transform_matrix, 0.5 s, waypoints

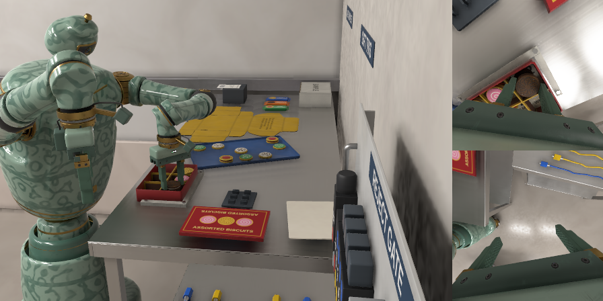R 641 -438 269, 0 1 -100, 71 -70 -1, 110. L 489 22 53, 0 0 -100, -41 -91 0, 46. Base. Camera 1315 -1041 651, -48 80 -35, 86 50 -3
right matrix: 0.701 0.713 0.000 0.641 0.713 -0.701 0.008 -0.438 0.006 -0.006 -1.000 0.269; gripper: 0.110
left matrix: 0.910 -0.415 0.002 0.489 -0.415 -0.910 0.000 0.022 0.001 -0.001 -1.000 0.053; gripper: 0.046
base: 0.000 0.000 0.000

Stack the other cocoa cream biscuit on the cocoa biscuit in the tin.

right matrix: 0.701 0.713 0.006 0.641 0.713 -0.701 0.004 -0.437 0.007 0.002 -1.000 0.269
left matrix: 0.909 -0.417 0.002 0.488 -0.417 -0.909 0.002 0.023 0.001 -0.002 -1.000 0.035; gripper: 0.043
